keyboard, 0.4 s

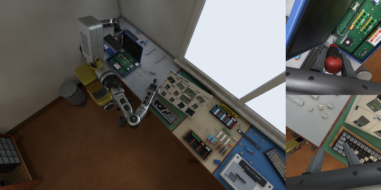R 56 1095 511, 1 97 26, 100 0 -5, 48. L -269 1072 1136, 2 100 -1, -46 0 -89, 32. Base. Camera 1268, -2 91 41, 100 2 0

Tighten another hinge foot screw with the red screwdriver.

L> w1 q45 x3
